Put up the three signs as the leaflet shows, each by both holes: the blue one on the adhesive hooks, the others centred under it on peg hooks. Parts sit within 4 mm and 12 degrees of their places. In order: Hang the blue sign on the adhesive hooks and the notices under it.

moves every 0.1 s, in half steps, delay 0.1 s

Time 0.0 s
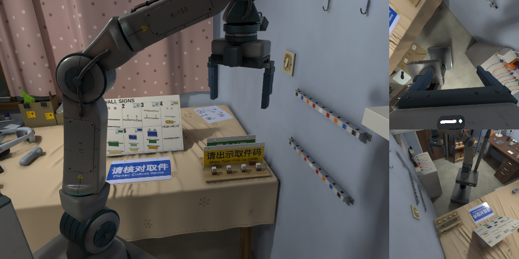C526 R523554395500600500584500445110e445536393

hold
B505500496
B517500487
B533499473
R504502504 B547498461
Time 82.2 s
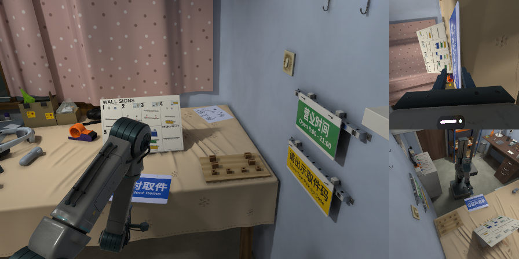C526 R431683472501513599494599487035e454588426

R497526531523504500500
R502514548514500500500
R500504552
R502500545
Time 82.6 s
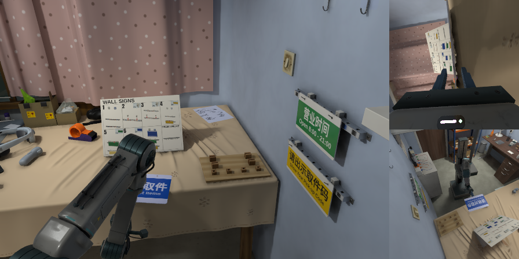C526 R431687480503499600493600501035e455604432

R501500533
R500500517
hold
hold
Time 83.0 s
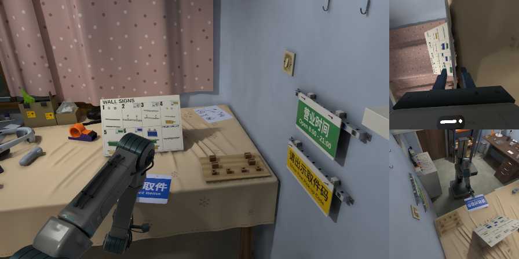C526 R431687484503500600493600501035e454604432

R500500500500500500465
hold
hold
hold
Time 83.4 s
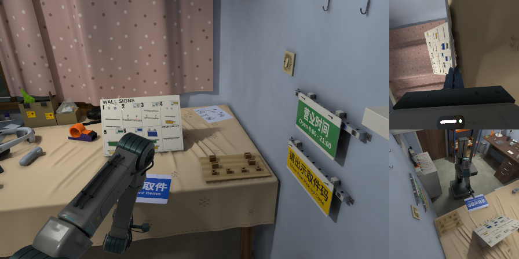C526 R431687484503500600493600501002e454604432

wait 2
R500488500
R501472499
R503450497500502500500
R509436497501504499500
R524424496506508494500
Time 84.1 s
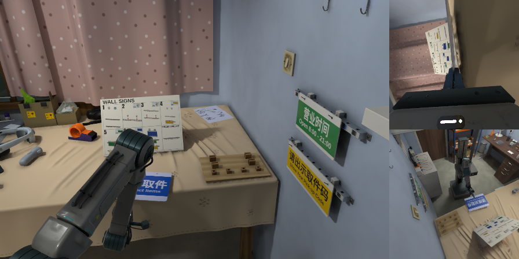C526 R431682484504500600493600500002e454598430

R547418491509512492500e501430466
R567414486512518489500
R580412482514522486500
R585412479514524486500
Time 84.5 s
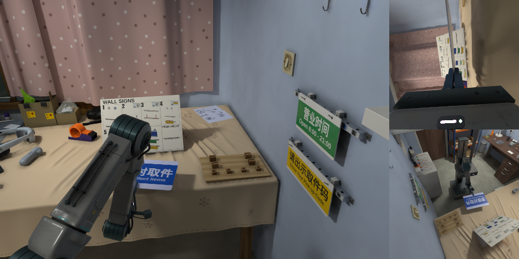C526 R439666482512495599498600505002e454584423

R587410481516524485500
R585410479516524485500
R587410481516526485500
R587410478514526486500
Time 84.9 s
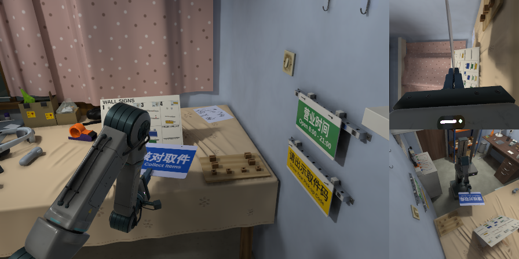C526 R459646478528482594512598515002e456569411

R587410478514524486500
R584412478514524486500
R584410478516524485500
R584410478516524485500
